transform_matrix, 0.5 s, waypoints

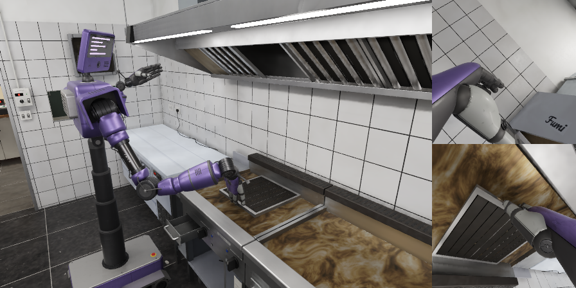R 791 -739 1038, 97 16 -21, -25 41 -88, 57, tips 98 182 130, 45 255 163, 2 274 171, -31 254 171, -69 211 155. L 652 439 1712, 61 -77 16, -70 -63 -34, 168, tips 26 18 216, 37 -182 218, 7 -183 219, -22 -184 213, -49 -181 180. Camera -252 -1957 1845, 51 80 -32, 84 -55 -3
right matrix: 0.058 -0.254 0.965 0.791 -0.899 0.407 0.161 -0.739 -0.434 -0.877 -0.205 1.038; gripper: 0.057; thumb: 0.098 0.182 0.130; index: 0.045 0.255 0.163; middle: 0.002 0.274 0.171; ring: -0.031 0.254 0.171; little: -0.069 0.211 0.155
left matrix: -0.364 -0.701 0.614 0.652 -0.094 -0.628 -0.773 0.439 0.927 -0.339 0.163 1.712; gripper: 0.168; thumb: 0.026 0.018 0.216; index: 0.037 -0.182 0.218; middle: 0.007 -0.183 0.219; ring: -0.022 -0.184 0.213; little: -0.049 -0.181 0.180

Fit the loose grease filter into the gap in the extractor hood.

right matrix: 0.093 -0.103 0.990 0.803 -0.914 0.385 0.126 -0.733 -0.394 -0.917 -0.058 1.034; gripper: 0.043; index: 0.050 0.247 0.174; middle: 0.017 0.263 0.184; ring: -0.031 0.253 0.171; little: -0.070 0.215 0.149
left matrix: -0.364 -0.701 0.613 0.656 -0.093 -0.627 -0.773 0.437 0.927 -0.339 0.163 1.711
